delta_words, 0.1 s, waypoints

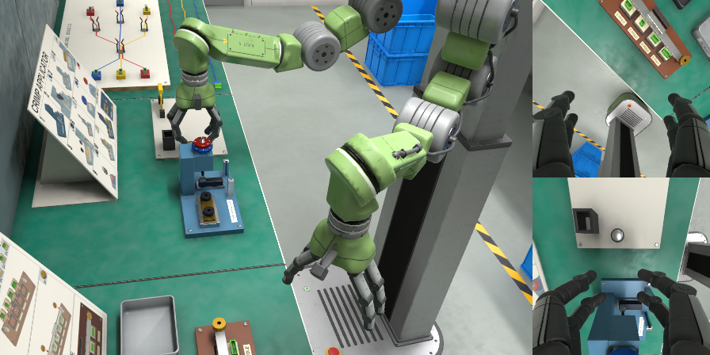R -120 775 1121, 1 100 0, 97 0 24, 57, tips 19 -42 147, 18 31 147, -18 31 147, -18 -31 147. L 155 684 568, 0 100 0, -82 0 57, 126, tips 18 74 147, 18 -74 147, -18 -74 147, -18 74 147. Base. Camera 1681, 4 62 78, 100 -7 0

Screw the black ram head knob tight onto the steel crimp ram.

R left 9 down 24 away 34 ccw 9 close 17t500511500i500496500m500496500r500504500 L right 0 B500500500
